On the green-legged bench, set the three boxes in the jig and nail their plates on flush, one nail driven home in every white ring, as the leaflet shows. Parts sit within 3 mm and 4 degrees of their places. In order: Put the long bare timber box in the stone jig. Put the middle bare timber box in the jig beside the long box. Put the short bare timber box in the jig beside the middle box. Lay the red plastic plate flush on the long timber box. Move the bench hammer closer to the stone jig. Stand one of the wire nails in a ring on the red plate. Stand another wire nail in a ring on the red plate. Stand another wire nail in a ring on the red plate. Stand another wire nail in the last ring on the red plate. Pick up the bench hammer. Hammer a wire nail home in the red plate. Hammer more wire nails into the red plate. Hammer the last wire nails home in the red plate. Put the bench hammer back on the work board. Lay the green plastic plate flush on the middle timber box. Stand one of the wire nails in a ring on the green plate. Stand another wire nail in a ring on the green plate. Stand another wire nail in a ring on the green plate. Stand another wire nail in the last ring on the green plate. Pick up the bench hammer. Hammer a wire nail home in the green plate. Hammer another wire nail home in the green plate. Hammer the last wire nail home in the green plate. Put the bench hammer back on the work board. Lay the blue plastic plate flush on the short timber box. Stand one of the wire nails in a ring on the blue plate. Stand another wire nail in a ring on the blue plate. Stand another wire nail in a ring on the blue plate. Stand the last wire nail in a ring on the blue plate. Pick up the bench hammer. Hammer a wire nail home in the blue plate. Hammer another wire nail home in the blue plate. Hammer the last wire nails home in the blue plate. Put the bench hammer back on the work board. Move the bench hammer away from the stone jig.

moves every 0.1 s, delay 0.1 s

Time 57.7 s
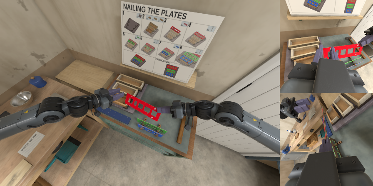C559 R524628299414548519547558566002e634581229 L475616320569542559565500424026e359579244 E508558

R483491515487506510500
R482491515487506510500
R482491515487506510500e490508514 L501500500
R483490515487506510500e490507513 L505500498e502497505
R484492514488506510500 L510500495
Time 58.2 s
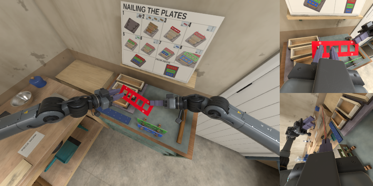C559 R513622308408534518539583540002e627586238 L475616320569542559565500424026e360578245 E508558

R488494510491504507500 L516499493
R493496506495503504500 L519500491
R498498503498502502500 L516500493
L510500495
R499500500 L504500498
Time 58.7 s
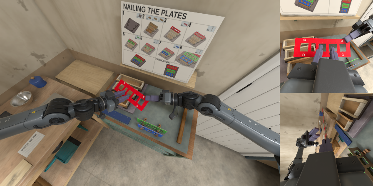C559 R509620312406528520533590527002e625589240 L483616316569542559565500424026e362580250 E508558

L501500499
L500500500
hold
hold
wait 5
L503502503499498499500
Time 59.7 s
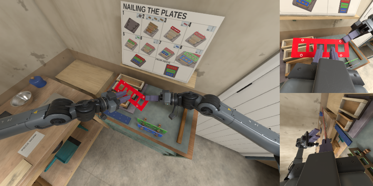C559 R509620312406528520533590528002e625589241 L484616316569542559565500424026e363580251 E508558

L506505506498495498500
L510508509497492497500
L511510510497492497500
L509512508498494498500
L506512505499497499500
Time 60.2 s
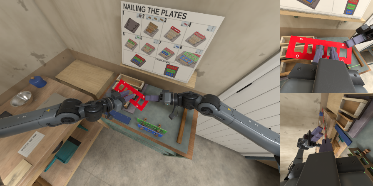C559 R509620312406528520533590528002e625589241 L488620320564542565573494432026e367584257 E508558

R500500500 L504510503
L503507503
L502504502
hold
hold
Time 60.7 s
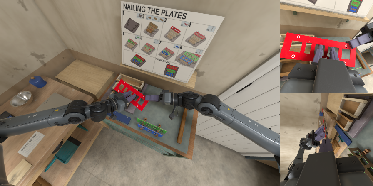C559 R509620312406528520533590528002e625589241 L490624321563542566574493433026e370587260 E508558

L500500500500500500474
hold
L500500500
hold
hold
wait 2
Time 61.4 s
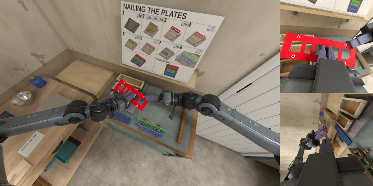C559 R509620312406528520533590528002e625589241 L490624321563542566574493433010e370587259 E508558

hold
R500500500500500500520
hold
hold
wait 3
R504499499
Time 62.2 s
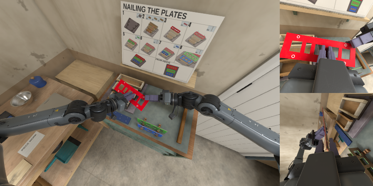C559 R509620312406528520533590528022e625589241 L490624321563542566574493433010e370587259 E508558

R512496497
R523494495499500499523
R536493494499501498500
R541498495498503494500 L500502503499499500500
R536507497496506489500 L499506510498498501500
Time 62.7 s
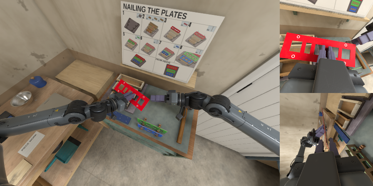C559 R519618310407530521534590527027e630586234 L490624321563542566574493433010e370587259 E508558

R529512500494508486500e508482490 L497511521497497503500
R526514501494508484500 L494517532495495506500
R525515502494508484500 L493521539493494507500
R525516502494508484500 L493524543492493507500e522498523
R525515501494508485500 L492525544492493507500e525496524
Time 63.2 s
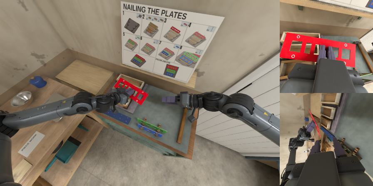C559 R536624310421555529559580512045e634578228 L488632335555552566579494439010e376588266 E508558

R525514501494508485500 L492524544492493507500
R525514500494508484500 L492524543492493508500
R526514500495508484500 L492525543492493508500
R526515500495508484500 L493524543492493507500
R526514500494509484500 L494524542492493507500
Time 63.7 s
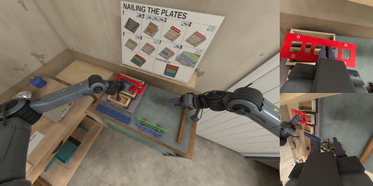C559 R552633310449579532582557491045e633573230 L483647361536570562588497452010e395588281 E508558

R526513500494509485500e493489513 L496522538494494506500e538500518
R526513500494508485500 L501521531497496504500e533501513
R526514500494508484500 L504518522499498502500
R526514499494508484500 L504512513
R527516499494508484500 L502506506
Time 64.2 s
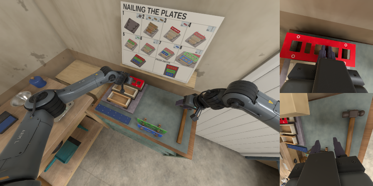C559 R565640310476593529591531474045e630569236 L483658378526577558591500459010e410589287 E508558

R529520501495508485500 L501503502
R530528504496507487500
R530537507496505491500
R526539509498503495500e495513506
R520536509e498513502
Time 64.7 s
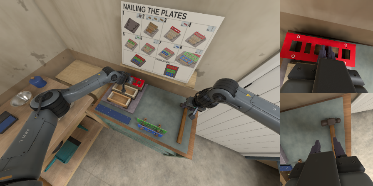C559 R581654312504598521591505460045e625571244 L483660380526577559591500459010e412590288 E508558

R515529508e499509501
R510519505e499506501
R505509503e500505499
hold
hold
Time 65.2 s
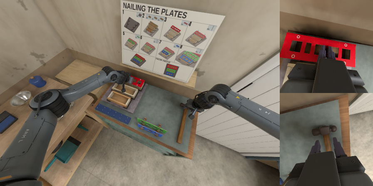C559 R588667316505598521591504459045e624576244 L483659380526577559591500459010e412590288 E508558

hold
hold
hold
hold
hold
L499503500
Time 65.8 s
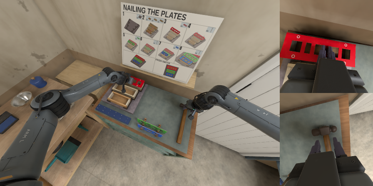C559 R588668316505598521591504459045e624577244 L483660380526577559591500459010e412590288 E508558

L499506499
L500508499
L500506500
L500503500
L500501500
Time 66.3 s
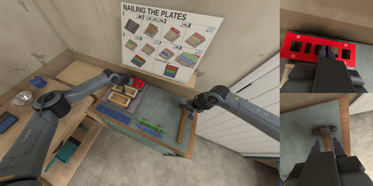C559 R588668316505598521591504459045e624577244 L483663379526577559591500459010e413592287 E508558

hold
hold
R500507501
R499514502
R498519501
R499520500
